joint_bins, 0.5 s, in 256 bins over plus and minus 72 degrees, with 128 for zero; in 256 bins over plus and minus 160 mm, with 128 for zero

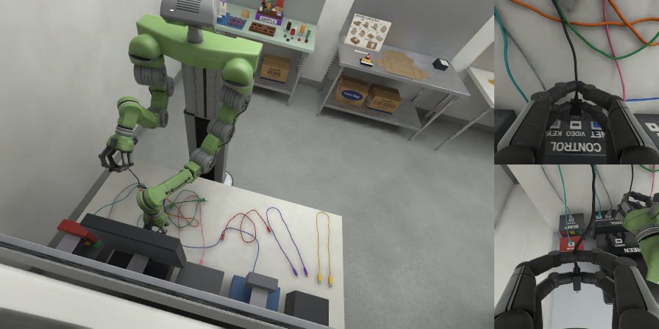R joints -10 -36 83 99 125 125 55, 509 -172 313, 71 -6 -70, 9 100 0, 0, tips 18 -5 128, 18 5 129, -18 11 130, -18 -11 130. L joints -20 34 8 69 130 131 63, 614 16 66, 13 1 -99, -3 100 0, 0, tips 19 4 146, 18 -5 146, -18 -15 145, -18 14 146. Torso joints 747. Base. Camera 893 354 1124, -59 -3 -81, -23 96 14

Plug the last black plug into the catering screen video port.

134 127 128 129 133 129 123 0 128 128 128 128 128 128 128 128 128 128 128 128 130 150 116 101 142 109 137 0 128 128 128 128 128 128 128 128 128 128 128 128 128 128 128 128
